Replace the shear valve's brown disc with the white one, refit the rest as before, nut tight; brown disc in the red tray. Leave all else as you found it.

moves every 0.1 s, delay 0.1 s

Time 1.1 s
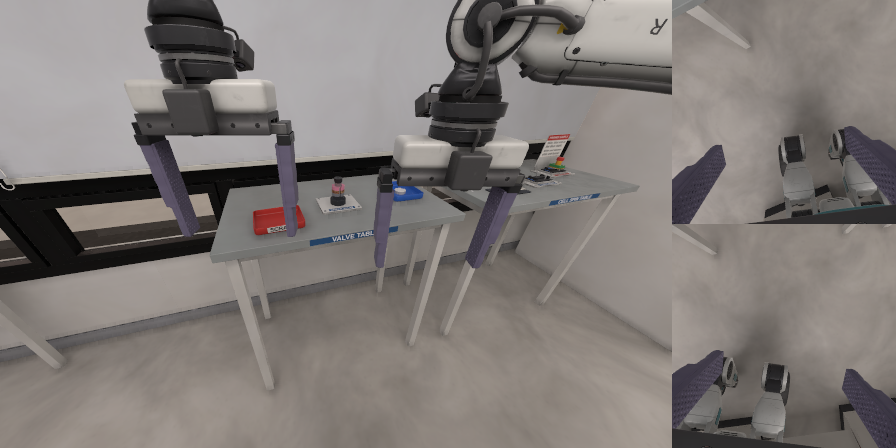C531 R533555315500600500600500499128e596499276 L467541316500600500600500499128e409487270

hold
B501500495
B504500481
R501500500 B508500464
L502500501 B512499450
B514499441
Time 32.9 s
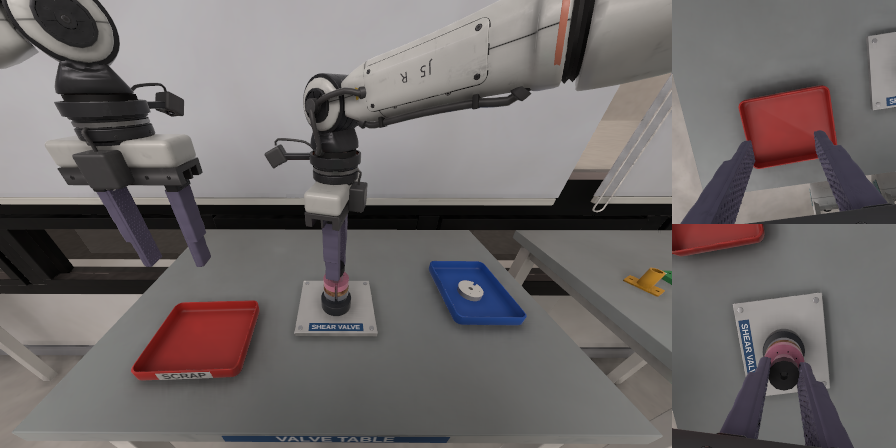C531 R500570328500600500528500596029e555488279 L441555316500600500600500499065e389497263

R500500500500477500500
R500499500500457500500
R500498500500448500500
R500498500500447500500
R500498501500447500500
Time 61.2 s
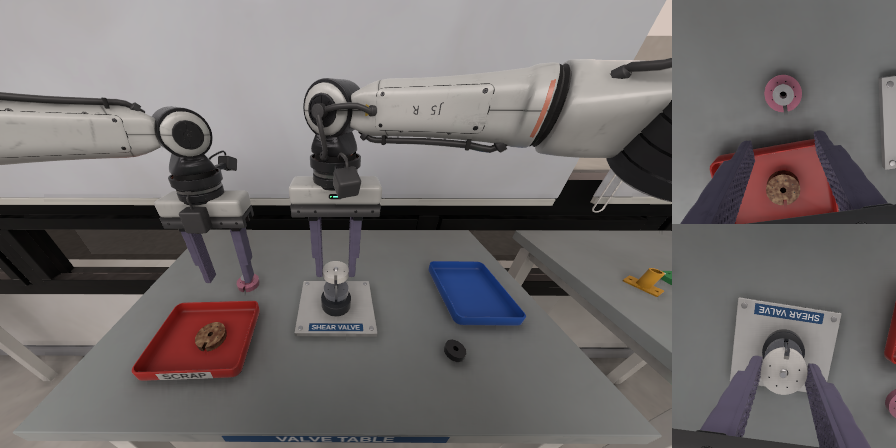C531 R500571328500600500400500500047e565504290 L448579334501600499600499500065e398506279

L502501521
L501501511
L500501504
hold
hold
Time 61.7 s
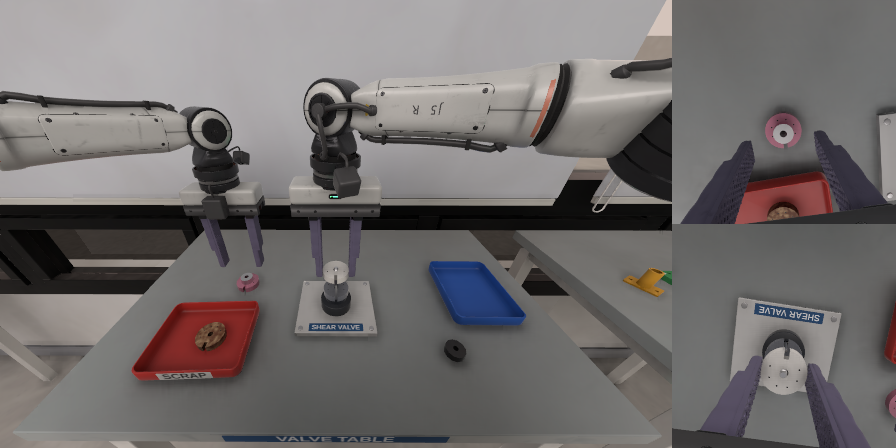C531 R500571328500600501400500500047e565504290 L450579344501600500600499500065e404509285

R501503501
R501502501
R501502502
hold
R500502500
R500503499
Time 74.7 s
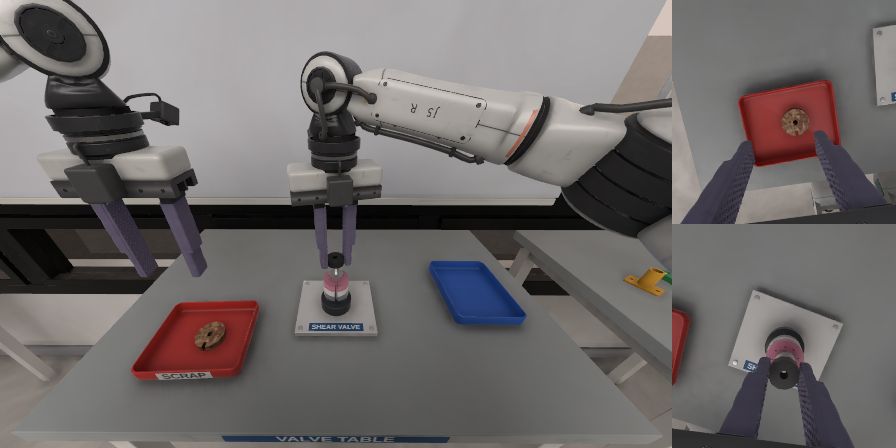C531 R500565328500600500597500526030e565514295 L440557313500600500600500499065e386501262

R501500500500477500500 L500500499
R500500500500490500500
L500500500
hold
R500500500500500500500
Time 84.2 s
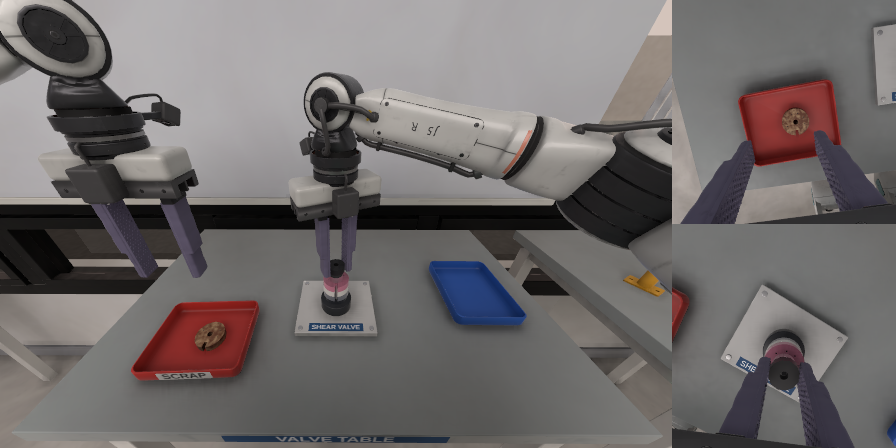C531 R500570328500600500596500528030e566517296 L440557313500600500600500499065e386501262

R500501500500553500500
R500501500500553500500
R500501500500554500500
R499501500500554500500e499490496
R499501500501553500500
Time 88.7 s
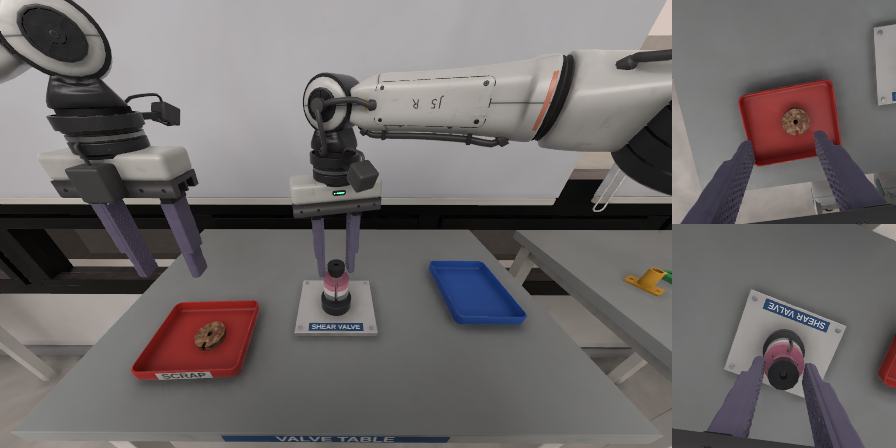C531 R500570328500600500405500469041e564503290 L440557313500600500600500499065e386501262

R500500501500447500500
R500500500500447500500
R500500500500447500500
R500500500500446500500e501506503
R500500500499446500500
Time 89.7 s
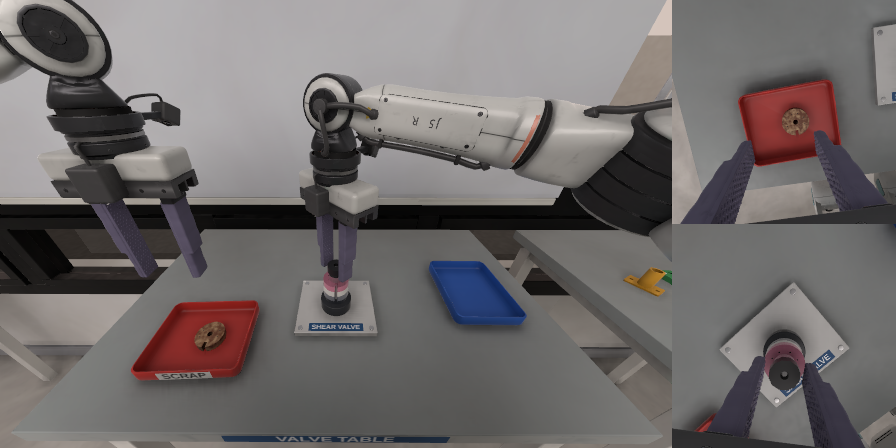C531 R500570328500600501571500430041e566513294 L440557313500600500600500499065e386501262

R501500500500447500500e500504502
R500500499500446500500
R500500500500446499500
R500500501500447499500
R499500500500447500500
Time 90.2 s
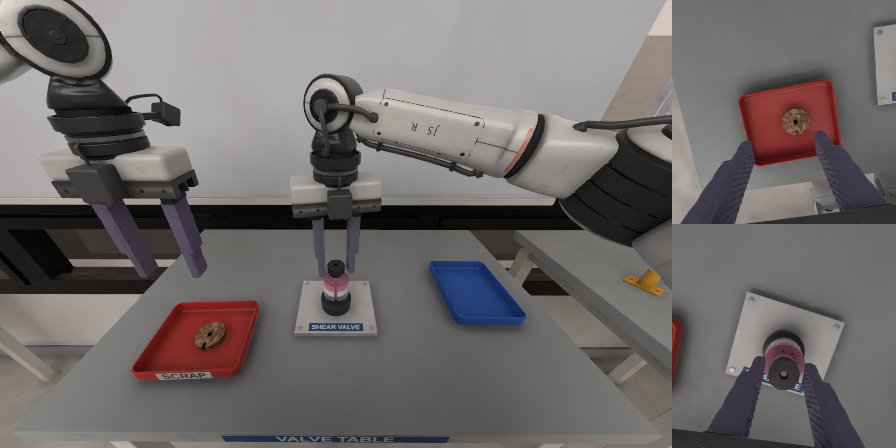C531 R500570328500600500597500525041e566517296 L440557313500600500600500499065e386501262

R500500500500459500500
R500500500500481500500
hold
hold
R500500500500500500460
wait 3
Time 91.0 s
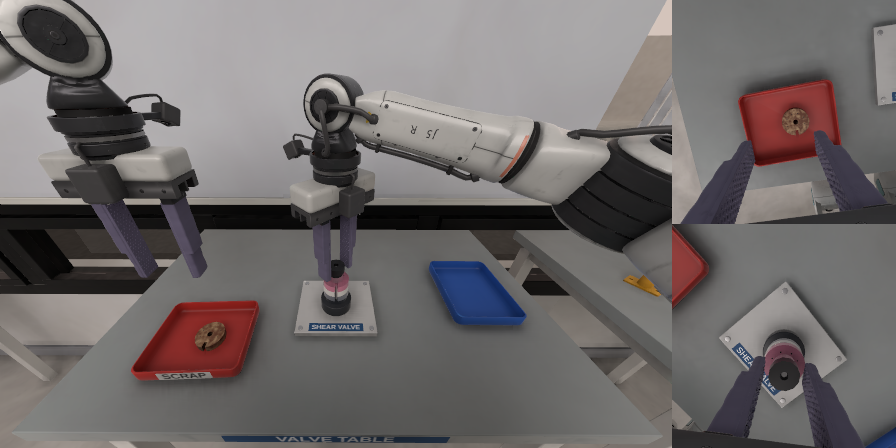C531 R500570328500600500574500567041e566519296 L440557313500600500600500499065e386501262

hold
hold
R500500499500512500500
R500500499500534500500
R500500499500549500500e500492498
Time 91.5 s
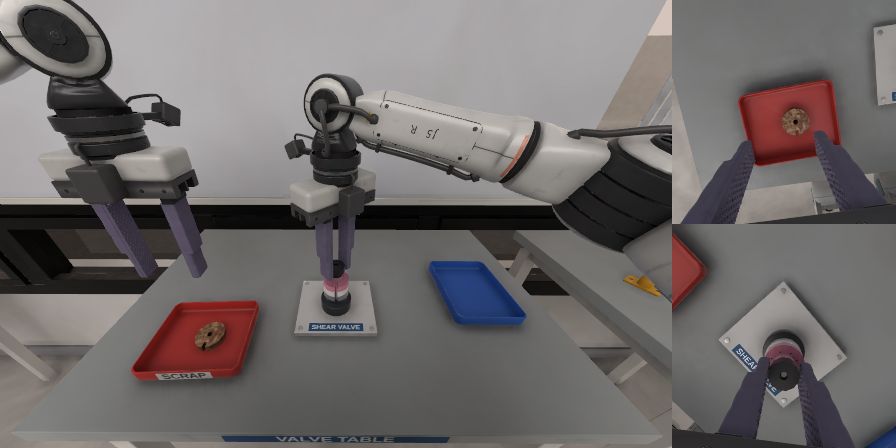C531 R500570328500600501579500561031e566519296 L440557313500600500600500499065e386501262

R500500499500553500500
R500500499500553500500
R500500499500553500500
R499500499500554500500
R499500499500554500500e499491496
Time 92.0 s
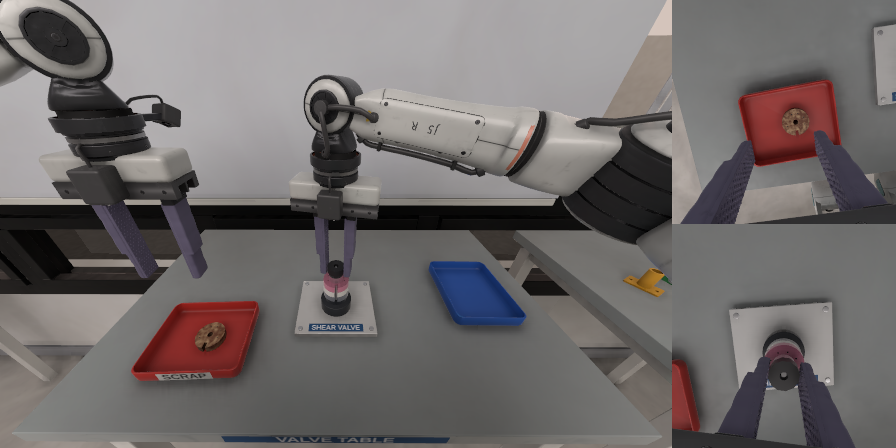C531 R500570328500600500595500468031e566516295 L440558313500600500600500499065e386501262

R499500499500553500500
R499501499500553500500
R499501500501553500500
R499501500501553500500
R499501500501554500500
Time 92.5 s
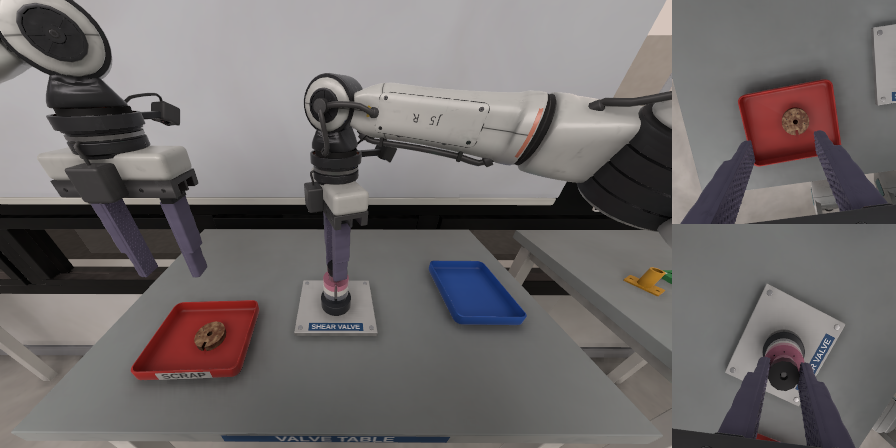C531 R500570328500600500521500402031e566511294 L440557313500600500600500499065e386501262

R499501500501554500500e498489496
R499501500501553500500
R499501500501553500500
R499501500501553500500
R499501501501553499500
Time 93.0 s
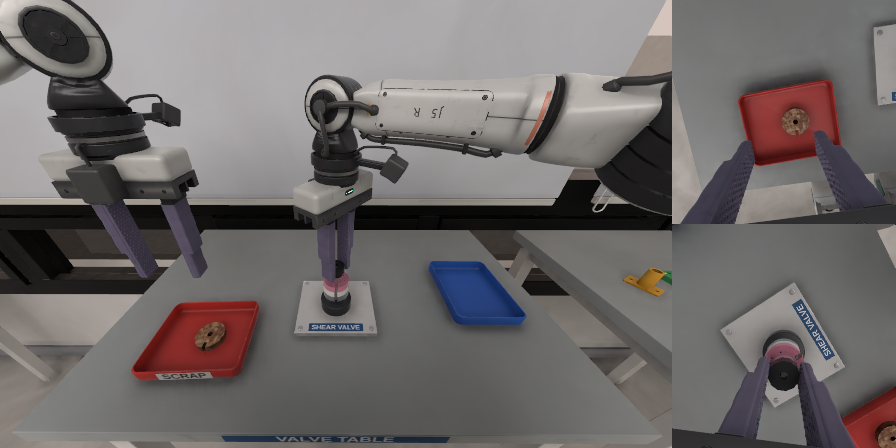C531 R500570328500600500427500432031e566507292 L440557313500600500600500499065e386501262

R499501501501554499500e495488494
R499501501501554499500
R500501501501553499500
R500501501501553499500
R500501501500554499500e493488492
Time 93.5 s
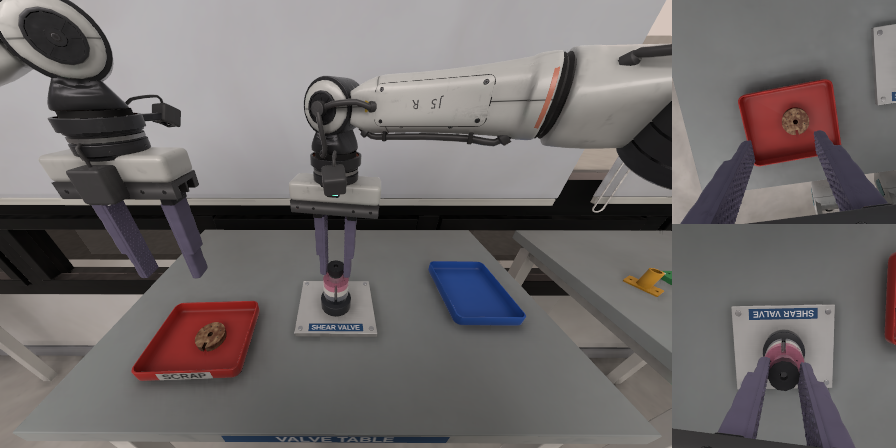C531 R500571328500600500404500527031e564501289 L440558313500600500600500499065e386501263

R500501501500554499500
R500501500500553499500
R500501500500553499500
R500501500500553499500
R500501500500553500500
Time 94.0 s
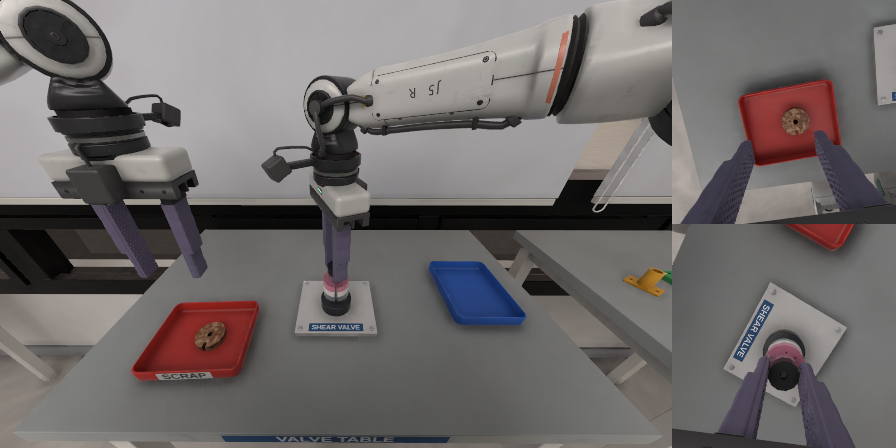C531 R500571328500600500474500596031e561495285 L440558313500600500600500499065e386501262

R500501500500541500500
R500501500500520499500
hold
hold
R500501500500499500510
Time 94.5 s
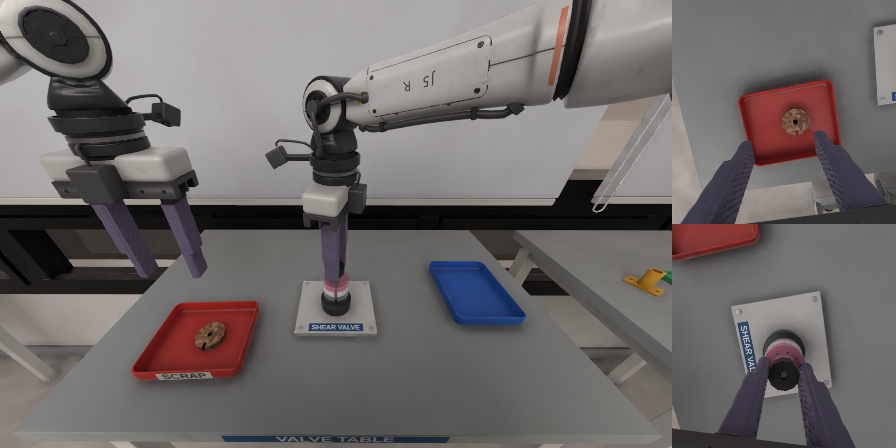C531 R500571328500600500532500595031e558492282 L440558313500600500600500499065e386501262

hold
hold
hold
hold
hold
R500499500500496500500
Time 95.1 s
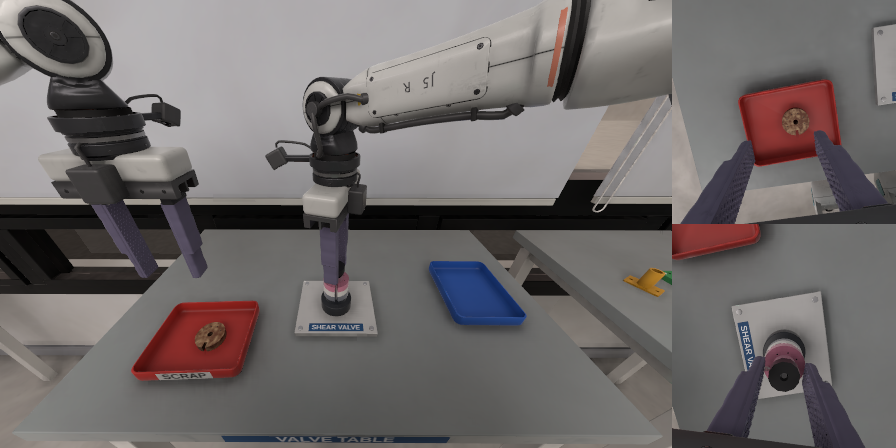C531 R500571328500600500531500595041e558492282 L440558313500600500600500499065e386501262

R500500500500477500500
R501500500500457500500
R501500500500449500500
R500500500500447500500e506509506
R499500500500446500500
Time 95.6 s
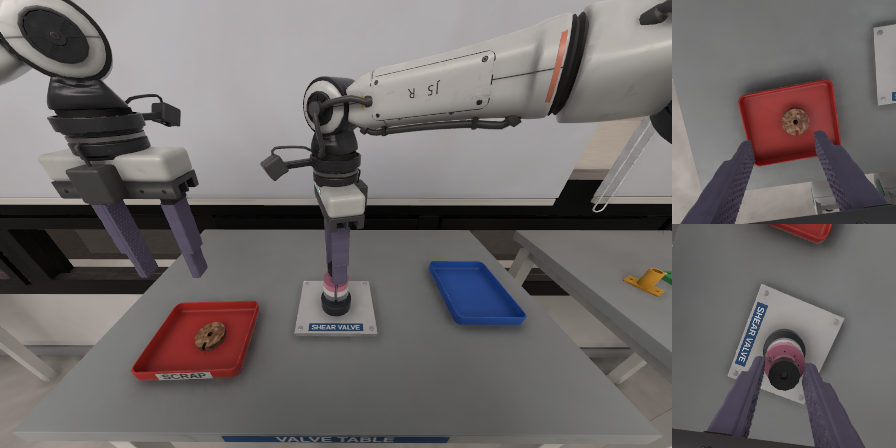C531 R500571328500600500467500594041e561495285 L440557313500600500600500499065e386501262

R499500500500447500500
R500500500500447500500
R501500500500447500500
R500500500500447500500
R500500500499447500500
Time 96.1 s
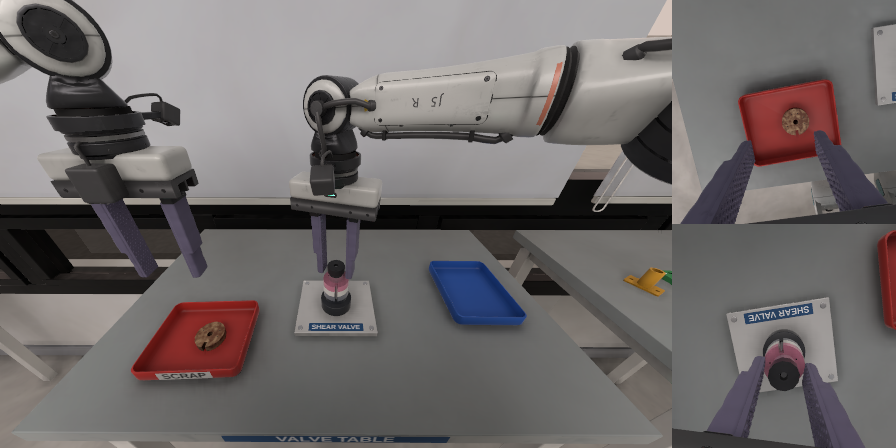C531 R500571328500600501402500521041e564501289 L440557313500600500600500499065e386501262

R500500501500446500500e502508505
R500500501500446500500
R500500499500447500500
R500500500500447500500
R500500500500447500500
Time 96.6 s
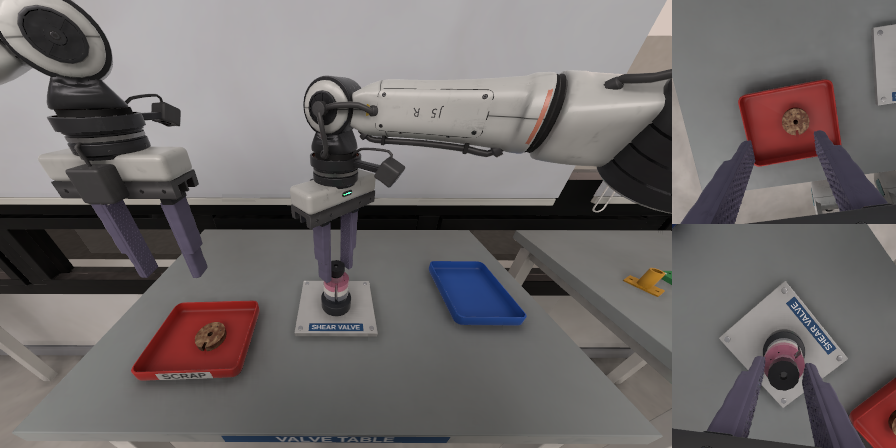C531 R500571328500600501432501427041e566507291 L440557313500600500600500499065e386501262

R500500500499447500500
R499500500499447500500
R500500500500447500500e500505502
R500501500500446500500
R500500500500446500500
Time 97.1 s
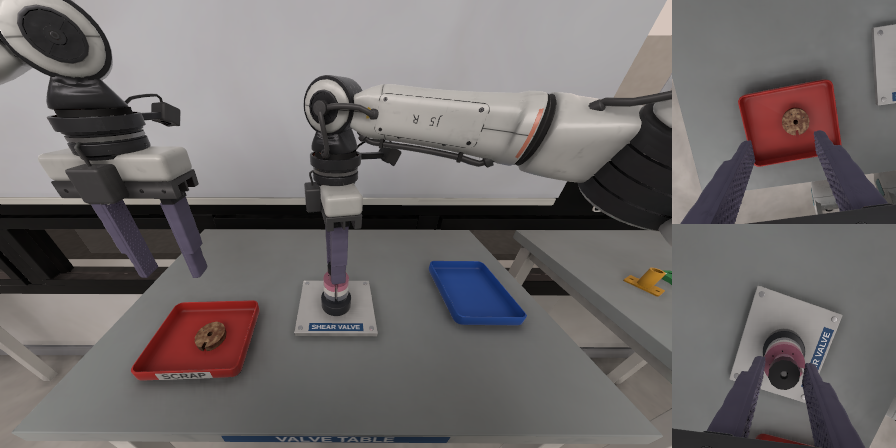C531 R500570328500600500528500404041e566511294 L440557313500600500600500499065e386501262

R500500500500447500500
R500500500500447500500
R500500500500447499500
R500500500500447499500
R500500500500446500500
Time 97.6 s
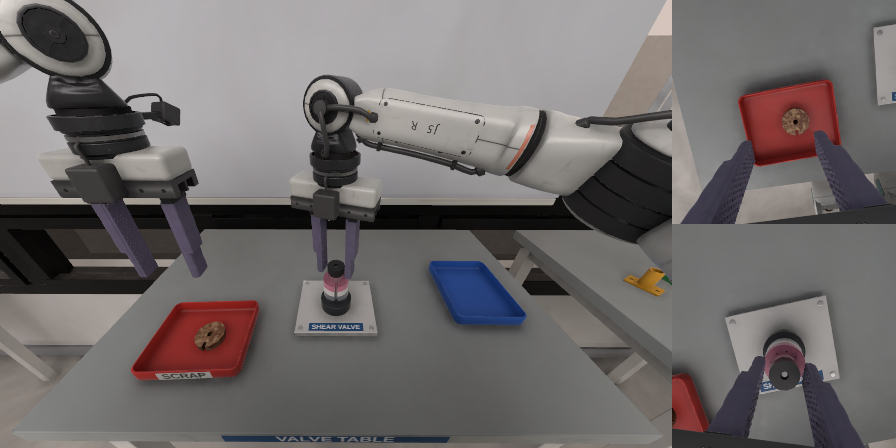C531 R500570328500600500597500474041e566516295 L440557313500600500600500499065e386501262

R500500500499446500500e500503501
R500500500500447500500
R500500500500451500500
R500500500500469500500
R500500500
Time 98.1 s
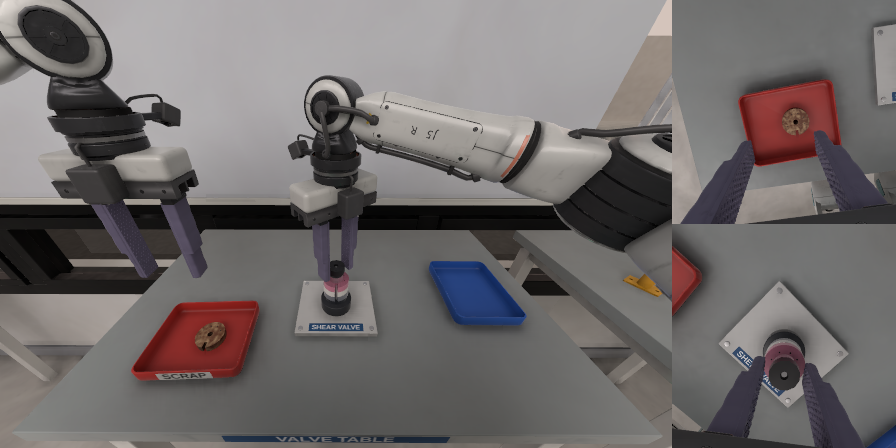C531 R500571328500600500577500564041e566519296 L440557313500600500600500499065e386501262

hold
R500500500500500499460
hold
hold
hold
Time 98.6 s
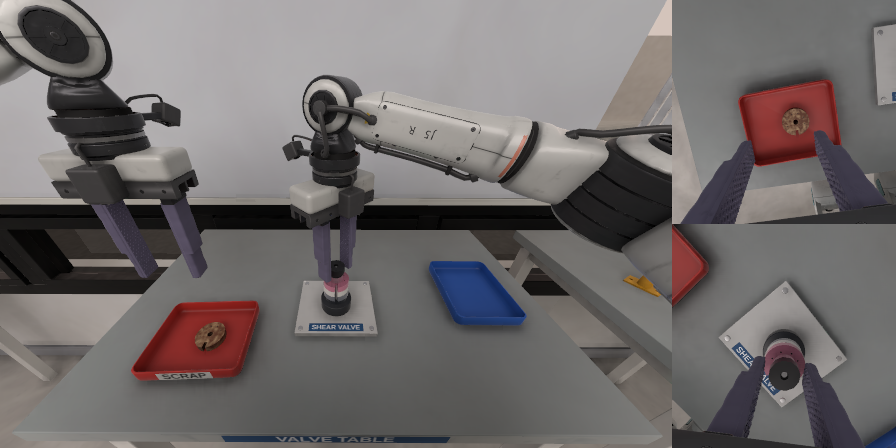C531 R500570328501600500574499567041e566519296 L440558313500600500600500499065e386501262

hold
hold
R500501500500504501500
R500501500500523501500
R500501500500543500500
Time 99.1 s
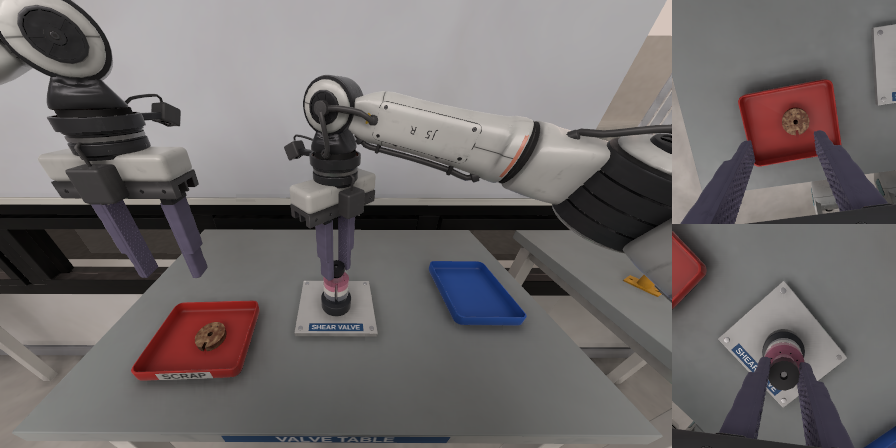C531 R500571328500600500579499561030e566519296 L440557313500600500600500499065e386501262

R500501500500552500500
R500501500500553500500
R500501500500553500500e501492497
R499501500500554500500
R499501500501554500500
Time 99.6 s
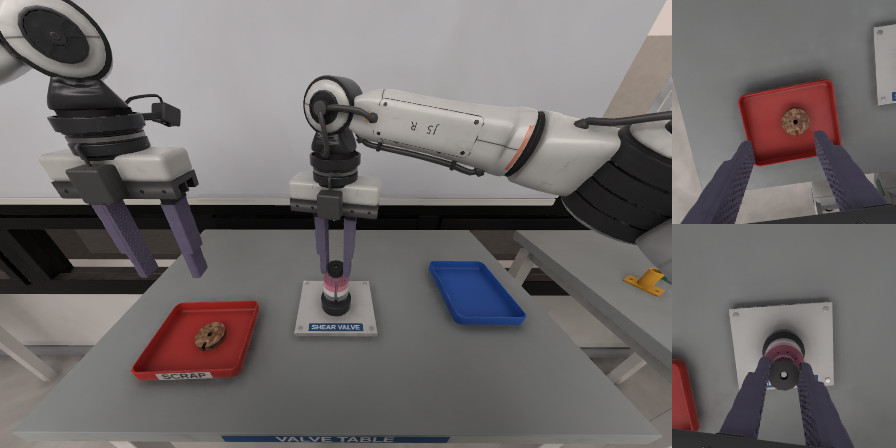C531 R500571328500600500595500468030e566516296 L440557313500600500600500499065e386501263

R499501500501553500500
R499501500501553500500
R499501500501554501500
R499501500501554501500e501490496
R499501500501553500500
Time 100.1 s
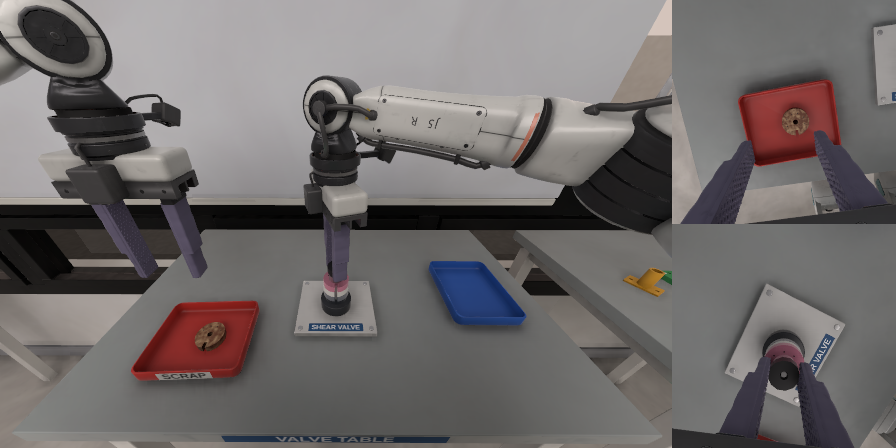C531 R500571328500600500521500402030e566513294 L440557313500600500600500499065e386501262

R499501500501553500500
R499501500501553500500
R499501500501553500500
R499501500501553500500
R499501500501554500500e497488494
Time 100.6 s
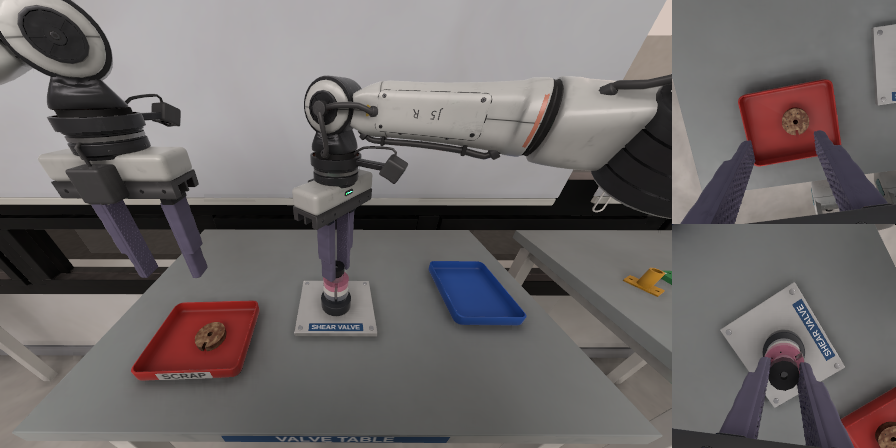C531 R500571328500600500427500431030e566508292 L440557313500600500600500499065e386501263

R499501500501554500500
R499501500500553499500
R499501500500553500500
R500501500500553500500
R500501500500553500500
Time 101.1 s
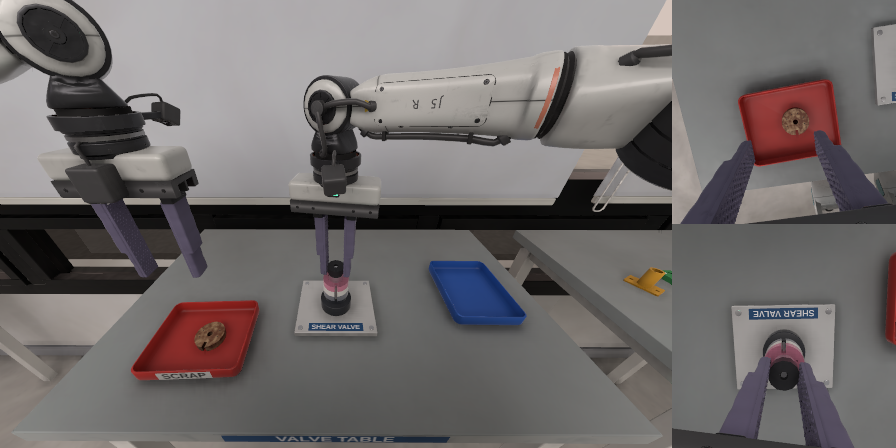C531 R500571328500600500404500527030e564502289 L440557313500600500600500499065e386501262

R500501500500554500500
R500501500500554500500e492487492
R500501500500553499500
R500501500500553499500
R500501500500553500500
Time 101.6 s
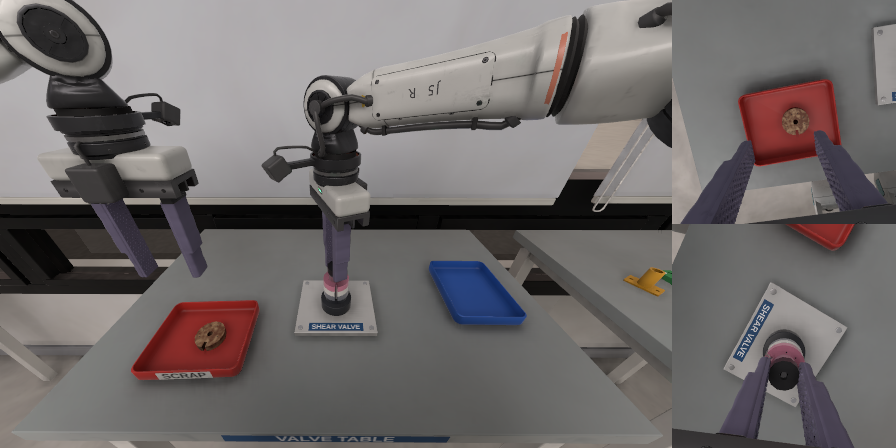C531 R500570328500600500473500596030e561496285 L440557313500600500600500499065e386501263

R500501500501550500500
R500501500500531499500
R500501500500510499500
hold
hold
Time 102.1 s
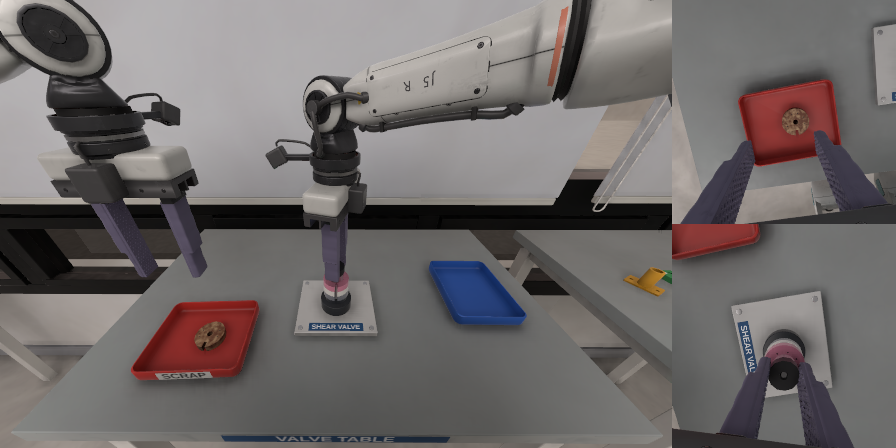C531 R500571328500600500531500595029e558492282 L440557313500600500600500499065e386501262

R500501500501500500512
hold
R500501500500499500500
hold
hold
hold
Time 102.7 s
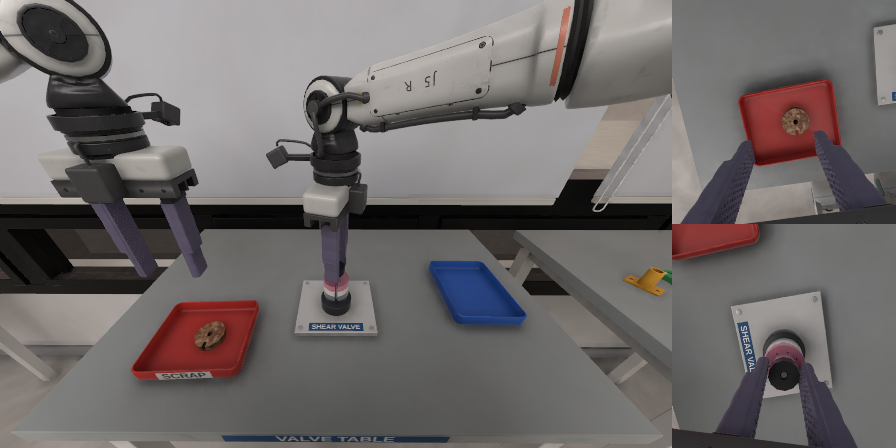C531 R500571328500600500532500595041e558492282 L440557313500600500600500499065e386501262

R500499500500488500500
R500499500500467500500
R500500500500453500500
R500500500500450500500
R500500500500450500500
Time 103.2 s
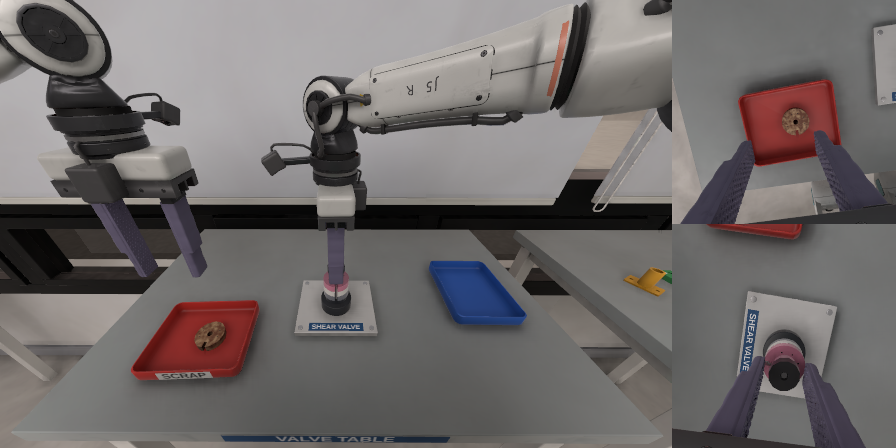C531 R500571328500600500488500599041e560495284 L440557313500600500600500499065e386501262

R500500500500449500500
R500500500500449500500
R500500501500449500500e504508505
R500500500500449500500
R500500500500449500500
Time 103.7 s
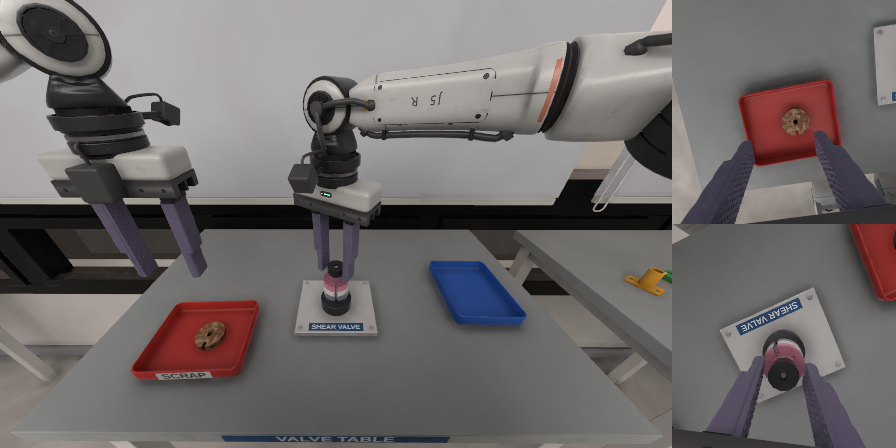C531 R500571328500600500411500546041e563500288 L440557313500600500600500499065e386501262

R500501500500449500500
R500500500500449500500
R500500500500449500500
R500500500500450500500
R500500500500450499500e500506503
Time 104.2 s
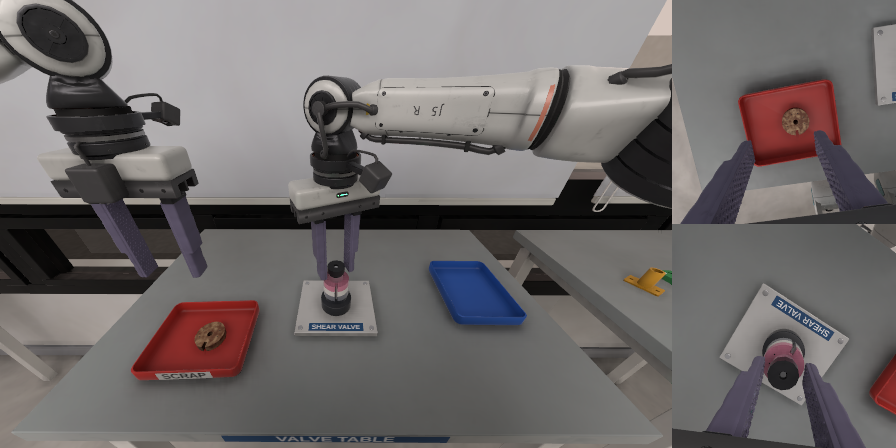C531 R500571328500600500413500451041e566506291 L440557313500600500600500499065e386501262

R500500500499449499500
R500500500499449500500
R500500500500449500500
R500500500500449500500
R499500500499449500500
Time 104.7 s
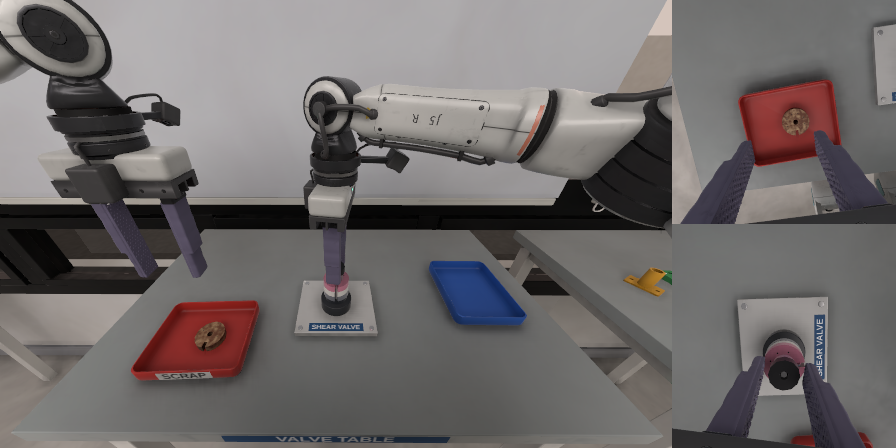C531 R500571328500600500492501400041e566511293 L440557313500600500600500499065e386501262

R500500500500461500500
R500500500500482500500
hold
R500500500500500500500
R500501500500500500460
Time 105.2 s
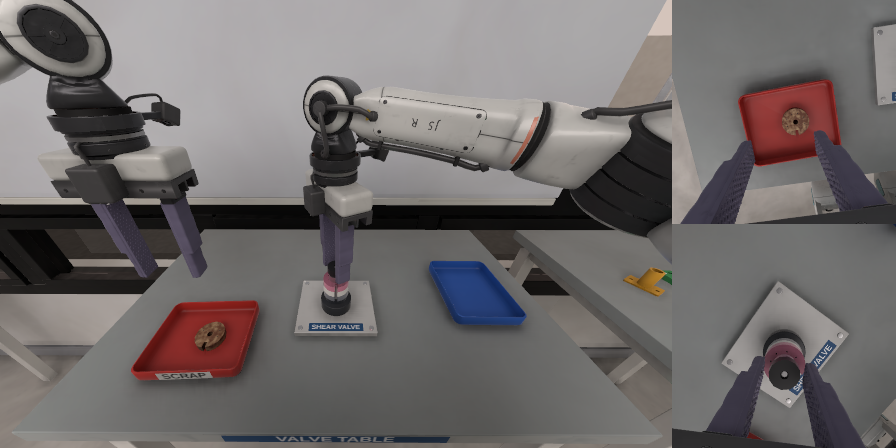C531 R500571328500600500545500411041e566514295 L440557313500600500600500499065e386501262

R500500500
hold
hold
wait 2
R500500500500511500500e500495498
R500500500500531500500
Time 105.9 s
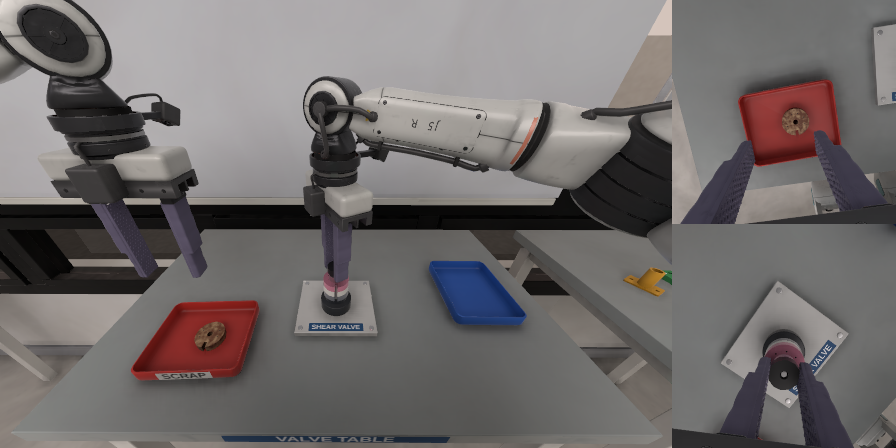C531 R500571328500600500545500411029e566514295 L440557313500600500600500499065e386501262

R500500500500543500500
R500500500501547500500
R500500500501548500500
R500500500500548500500
R500500500500547500500
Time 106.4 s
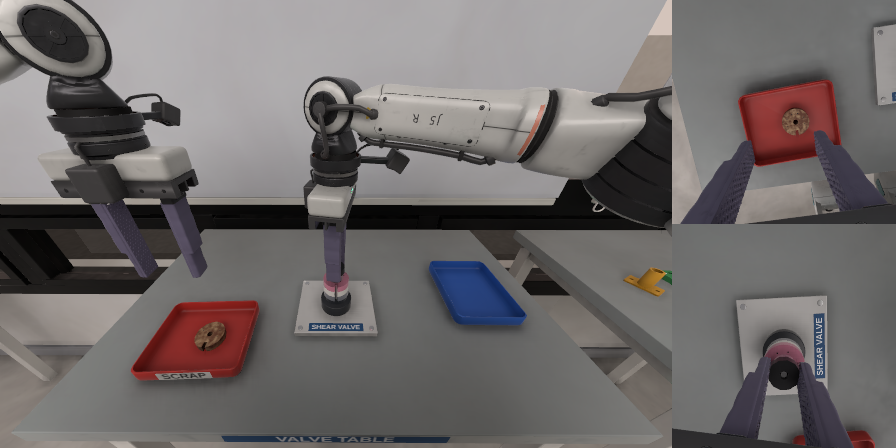C531 R500571328500600500471500404029e566510293 L440557313500600500600500499065e386501262

R500500500500547500500e498489495
R500500500500548500500
R500500500501548500500
R500500500501547500500
R500500500500547500500
